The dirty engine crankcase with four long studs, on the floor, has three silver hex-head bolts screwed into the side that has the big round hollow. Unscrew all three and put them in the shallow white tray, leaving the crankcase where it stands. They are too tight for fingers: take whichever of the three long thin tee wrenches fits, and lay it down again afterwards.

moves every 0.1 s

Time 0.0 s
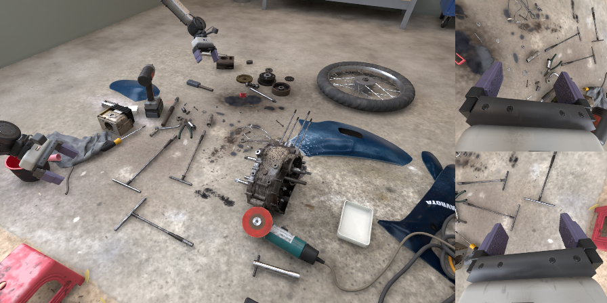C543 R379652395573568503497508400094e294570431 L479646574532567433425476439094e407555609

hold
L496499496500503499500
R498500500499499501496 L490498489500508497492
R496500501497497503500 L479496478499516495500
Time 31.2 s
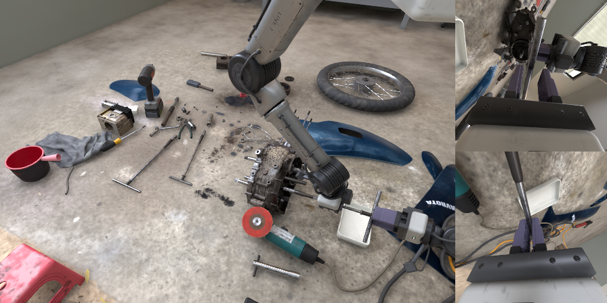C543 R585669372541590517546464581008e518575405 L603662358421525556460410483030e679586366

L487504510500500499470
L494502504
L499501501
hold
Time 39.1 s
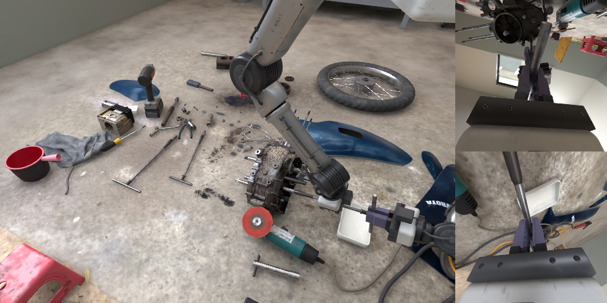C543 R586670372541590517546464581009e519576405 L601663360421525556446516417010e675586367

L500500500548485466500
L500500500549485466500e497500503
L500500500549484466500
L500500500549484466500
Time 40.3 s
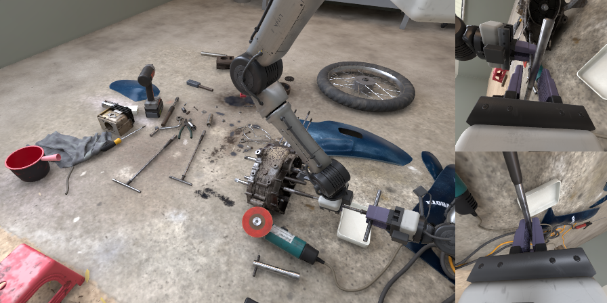C543 R586670372540590518546464581008e519576405 L601663360421525556541590517030e673586369

L502499500498501501500
L512496492490503507500
L522494485480506515500
L519495488467511524500
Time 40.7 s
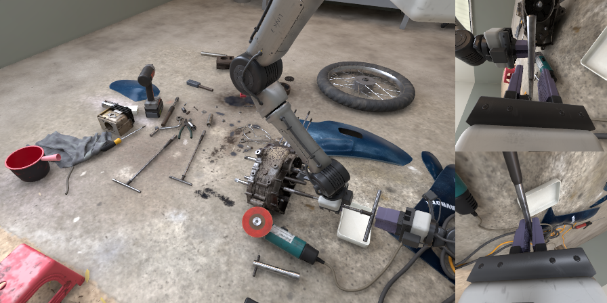C543 R586670372541590517546464581008e519576405 L606661356421525556531595501030e677586368

L507498496457514530500
L499500501453515533500
L498500501451515534500e500500500
L500500500451515534500
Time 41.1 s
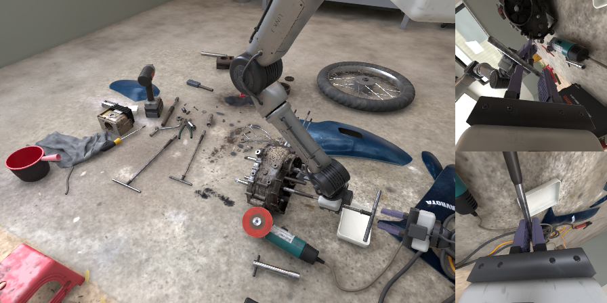C543 R586670372541590517546464581008e519576405 L607661355421525556476570433030e680586367

L500500500452516534500
L500500501452516534500
L500500500451515534500
L500500500451515534500e500500501
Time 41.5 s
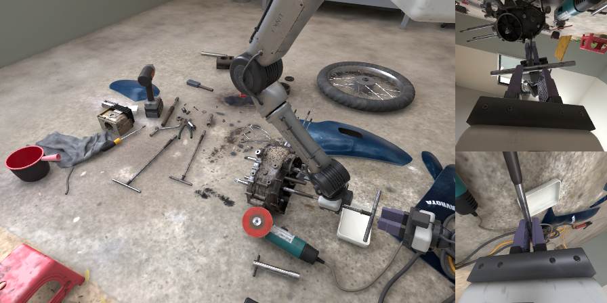C543 R586670372540590517546464581008e519576405 L608661355421525556441492420030e681586366

L500500500451516534500
L499500501452516534500
L498501502454515533500
L487504509462512527500
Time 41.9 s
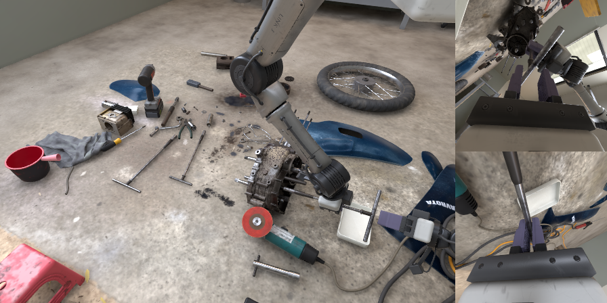C543 R586670372540590518546464581008e519576405 L607661356421525556449422464030e681586366

L478507516472508520470
L481505514484505511500
hold
hold
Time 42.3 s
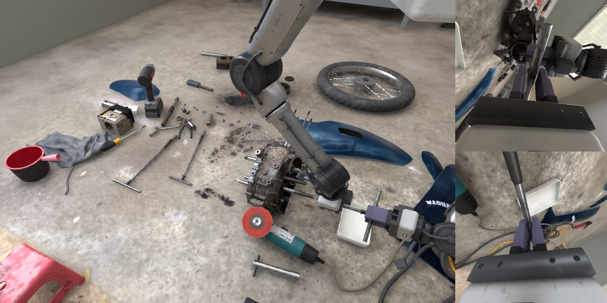C543 R586670372541590517546464581008e519576405 L601663360421525556459410484016e676586366

hold
hold
hold
hold
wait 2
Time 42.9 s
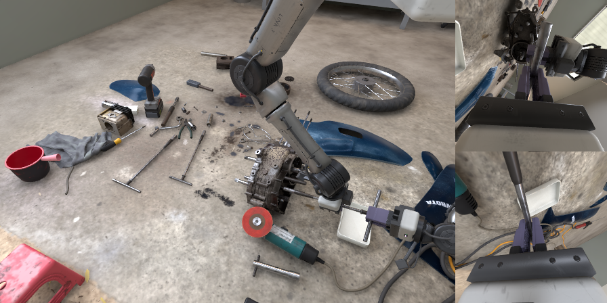C543 R586670372541590517546464581008e519576405 L601663360421526556459410484010e676586366

L500500500520493487500e497500503
L500500500540487473500
L500500500548485466500
L500499500548485466500
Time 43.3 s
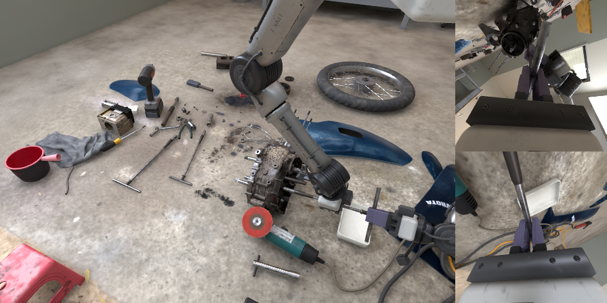C543 R586670372541590518546463581009e519576405 L601663360421525556439453436010e675586367

L500499500549484466500e497500503
L500500500549484466500
L500500500548485466500
L500500500549485466500
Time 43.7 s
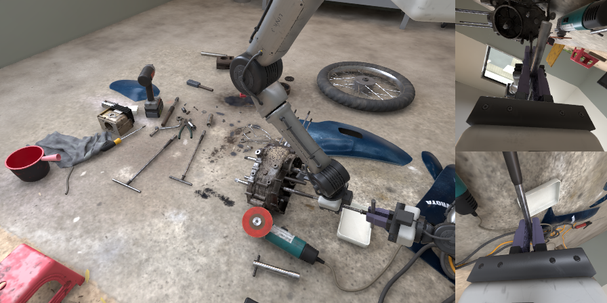C543 R586670372541590517546463581009e519576405 L601663360421525556454537419010e674586368

L500500500549485465500e497500503
L500500500549485466500
L500500500549484466500
L500500500548485466500
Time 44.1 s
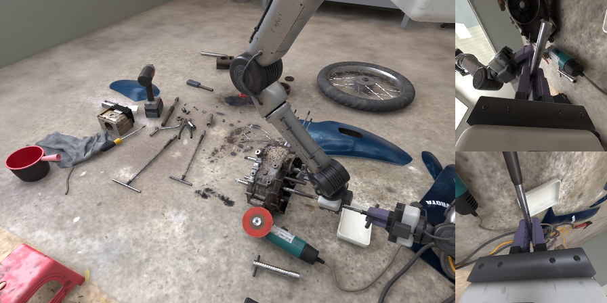C543 R586670372541590517546463581009e519576405 L601663360421525556503593463010e674586368

L500500500549485466500
L500500500545486468520
L500500500529491479500e497500503
L500500500511496492500
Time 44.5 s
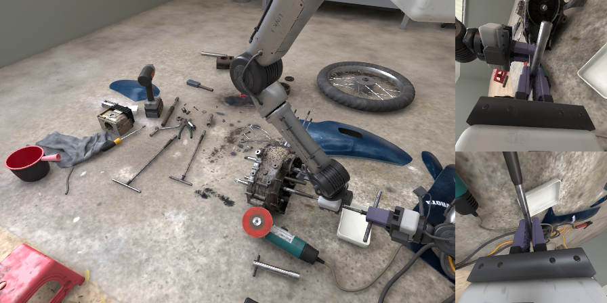C543 R586670372541590517546464581009e519576405 L601663360421525556541590516010e673586369

hold
hold
hold
L502499500498501501500
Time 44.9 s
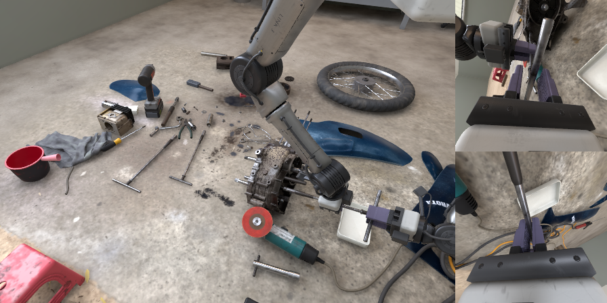C543 R586670372540590517546464581008e519576405 L601663359421525556540590516030e673586369

L512496492490503507500
L522493485480507515500
L518495488467511524500
L507498496457513530500
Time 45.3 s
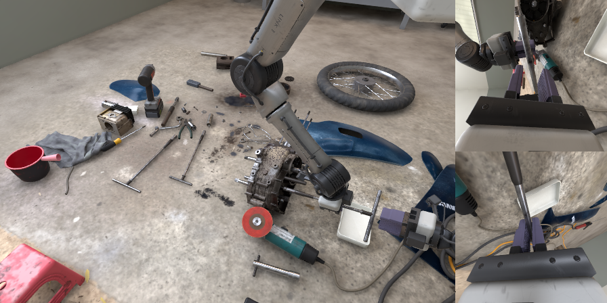C543 R586671372540590518546464581008e519576405 L608661355421525556515596478030e678586368

L499500501453515533500
L498500501452515534500e500500500
L499500500451515534500
L500500501451515534500
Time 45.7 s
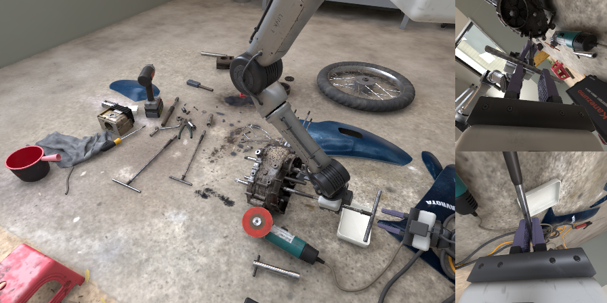C543 R586670372540590517546464581008e519576405 L607661355421525556464554424030e679586368

L500500501452516534500
L500500500452516534500
L500500500452515534500e500500500
L500500500451515534500
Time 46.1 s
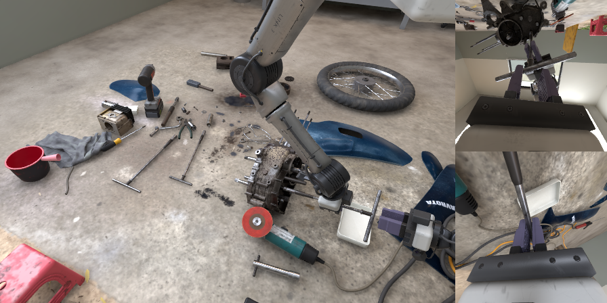C543 R586670372540590517546464581008e519576405 L608661355421525556439471427030e680586367

L500500501451515534500
L498501501453515533500
L488504509462512527500
L477507515472509520470
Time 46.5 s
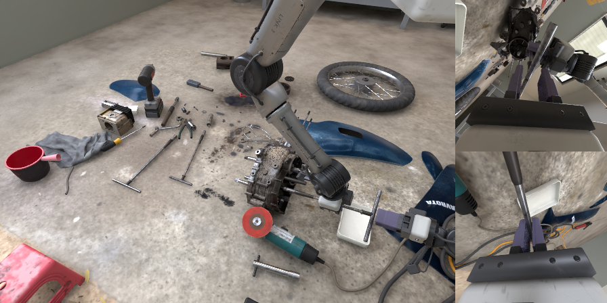C543 R586671372540590518546464581008e519576405 L605662357421525556455415474030e679586366

L481505513485505511500
hold
L501500501499500500500
hold
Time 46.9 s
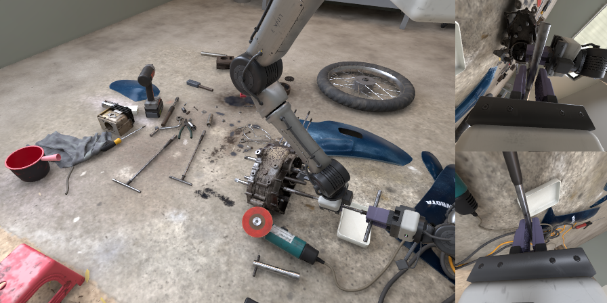C543 R586670372540590517546464581008e519576405 L601663360421525556460410484015e676586366

hold
hold
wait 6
L498500501
hold
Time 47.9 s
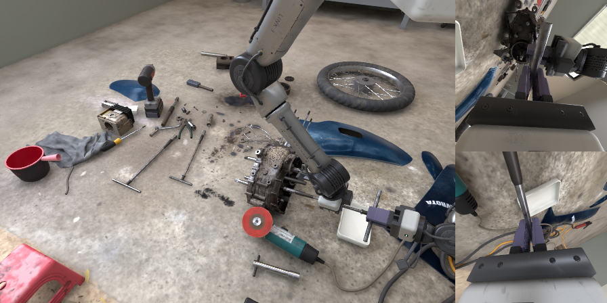C543 R586670372541590517546464581008e519576405 L601663360421525556460410484010e676586366

hold
L498500501520494486500e496499503
L499500501540487472500
L499500501549484466500
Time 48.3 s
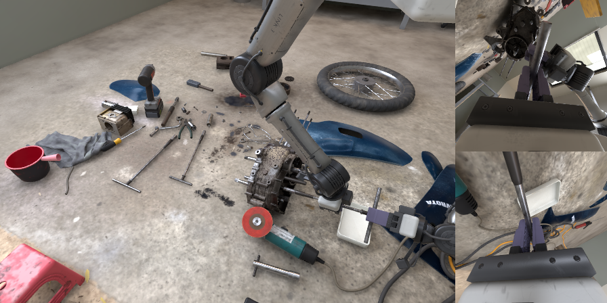C543 R586670372541590518546463581009e519576405 L601663360421525556443435449010e675586367

L499500501549484466500
L498500501548485466500e497500503
L498500501549485465500
L498500501549484465500
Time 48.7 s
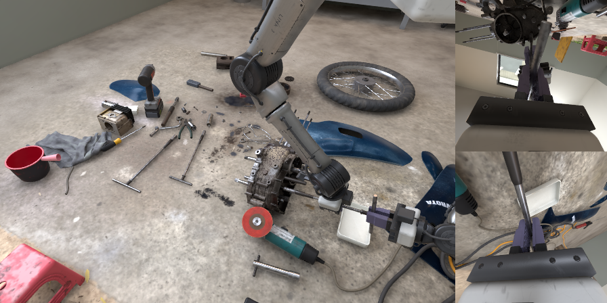C543 R586670372541590518546463581009e519576405 L601662360421525556446516417010e674586368

L499500501549484465500
L499500501549484466500e496499503
L499500501549484466500
L499500501549485466500
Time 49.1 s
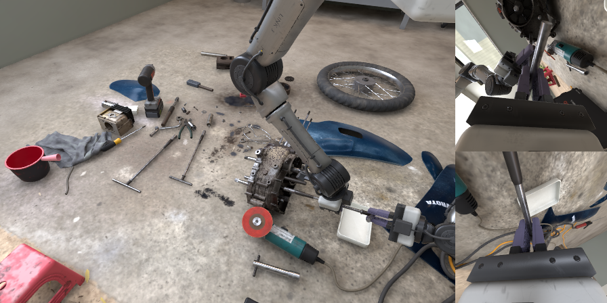C543 R586670372541590517546463581009e519576405 L601662360421525556490584447010e674586369

L499500501548485466500
L498500501549484466500e495500503
L499500501546485468520
L499500501529490480500
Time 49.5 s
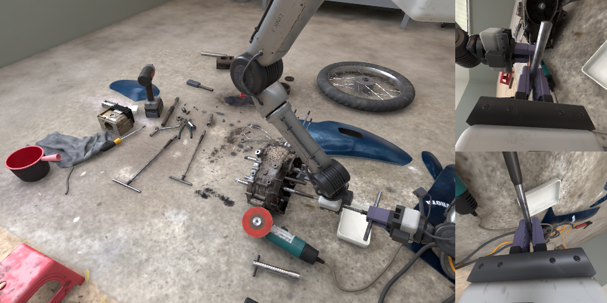C543 R586670372541590517546464581009e519576405 L601662360421525556538592513010e672586370

L499501501511496492500
hold
L498500500
hold
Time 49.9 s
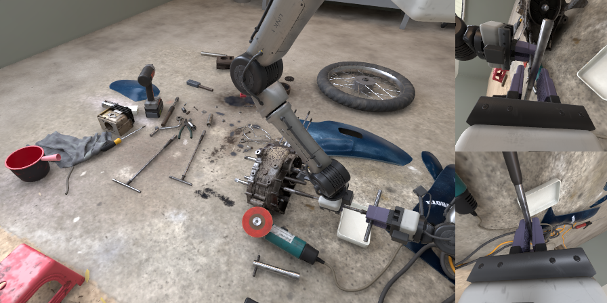C543 R586670372541590517546464581008e519576405 L601662360421525556540590517030e672586370

hold
hold
L502500500498501501500
L512496492490504507500
L522493485479507515500
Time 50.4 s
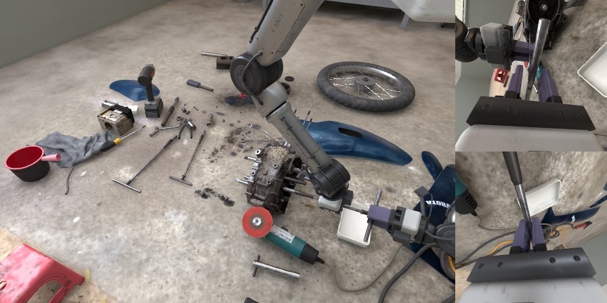C543 R586670372541590517546464581008e519576405 L603662359421525556537592511030e674586369

L518495488467510524500
R499500501 L507498496458513530500e505500499
L498500501453515533500e501500500
L497500502451516534500
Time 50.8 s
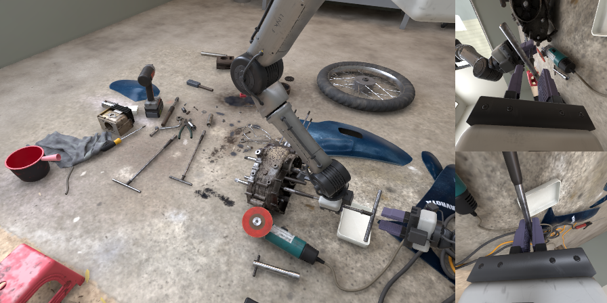C543 R586670372541590517546464581008e519576405 L608660355421525556495589454030e678586368

L499500500451516534500
L500500500452515534500
L500500500452515535500e500500500
L500500501451515534500
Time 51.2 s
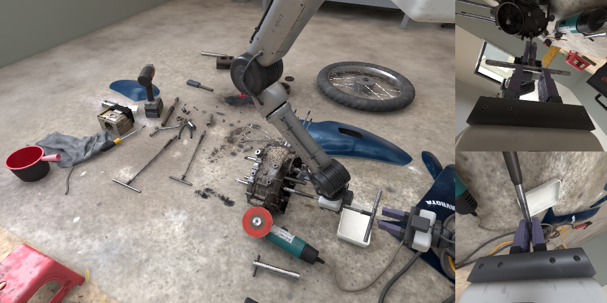C543 R586671372540590517546464581008e519576405 L608660355421525556449525418030e679586367

L499500501451515534500
L499500501452516534500
L499500501452516534500
L497501502453515533500e498500501
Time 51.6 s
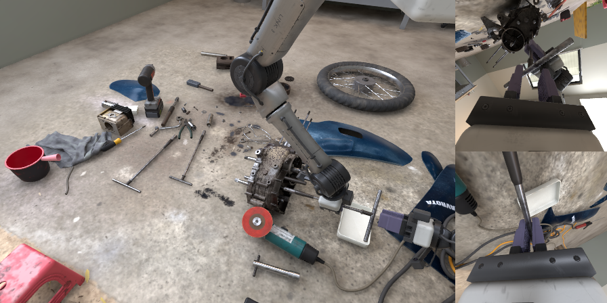C543 R586670372541590517546464581008e519576405 L608660355421525556441442443030e680586366

L487504509461512527500
L477507516472509520470
L481505513485505511500
L492502505494502504500
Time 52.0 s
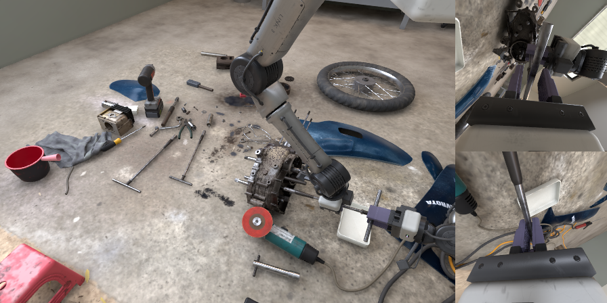C543 R586670372540590517546464581008e519576405 L602662359421525556458411481030e675586367

hold
hold
hold
hold
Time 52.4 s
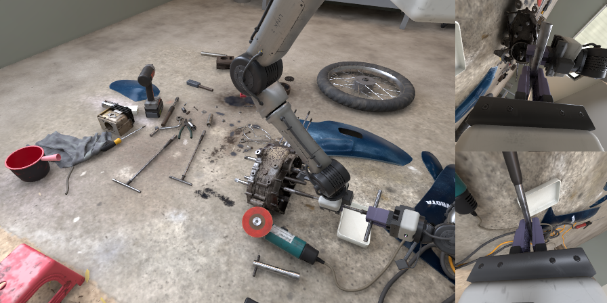C543 R586670372541590517546464581008e519576405 L601663360421525556459410484010e675586367

hold
L500500500520493486500
L500500500540487472500
L500500500548484466500
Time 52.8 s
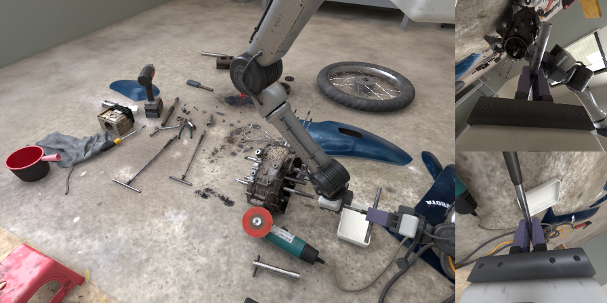C543 R586670372541590517545463581009e519576405 L601663360421525556443435449010e675586367

L499499500548484466500e497499503
L500500500548484466500
L500500500548485466500
L500500500549485466500
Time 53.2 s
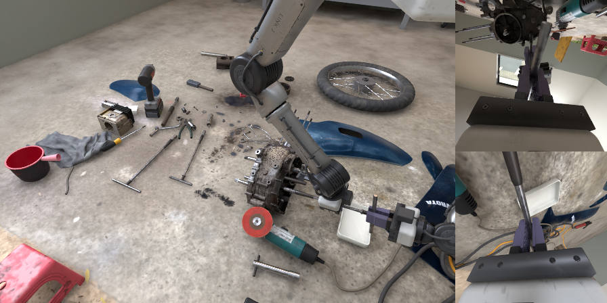C543 R586670372541590518546463581009e519576404 L601663360421525556446516417010e674586368

L499500500549485465500e497500504
L500500500548484466500
L500500501548484466500
L500500501549484466500
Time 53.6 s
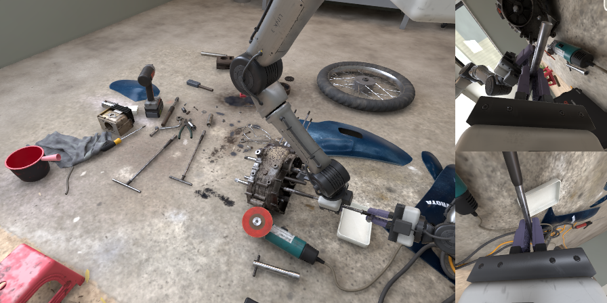C543 R586670372541590517546463581009e519576405 L601663360421525556490584447010e673586369

L499499500549485466500e495499502
L499499500549485466500
L499500500545485468520
L500501500529490480500
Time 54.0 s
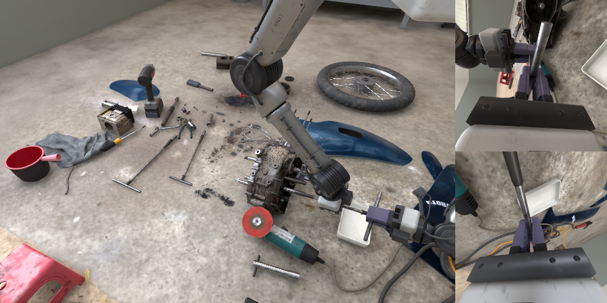C543 R586671372541590517546463581009e519576405 L601663360421526556539591512010e672586370

L499500500511496493500
L499500500502499499500
hold
L500500501
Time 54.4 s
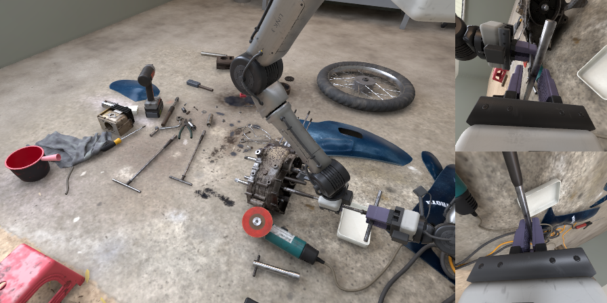C543 R586671372541590517546464581008e519576405 L601663360421525556540590517030e672586370

L502499499498501501500
L512496492490503507500
L522493485479507515500
L518495488467511523500
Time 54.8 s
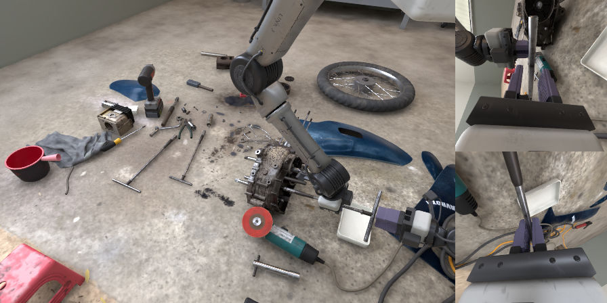C543 R586671372541590517546464581008e519576405 L607661355421525556527596494030e676586369

L507498495457514530500e506500499
L499499501453515534500e501500501
L498500502452515535500
L499500500452515534500
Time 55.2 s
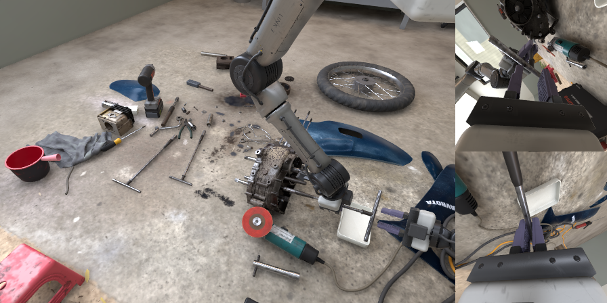C543 R586670372541590517546464581008e519576405 L607660355421525556475570434030e678586369

L501500499452515533500
L500500500451515534500
L499500501451515534500e500500500
L499500501452515534500
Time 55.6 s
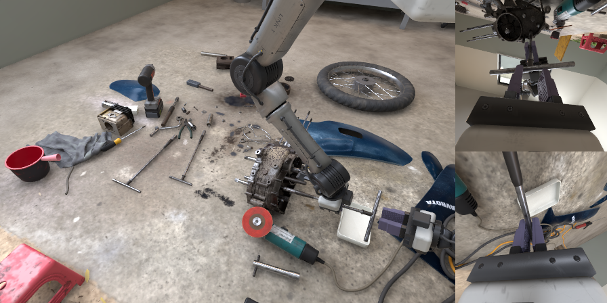C543 R586670372541590517546464581008e519576405 L608660355421525556441492420030e679586368

L500500501451516534500
L500501500451516534500
L498501502453515533500
L487504509462512527500e490501503
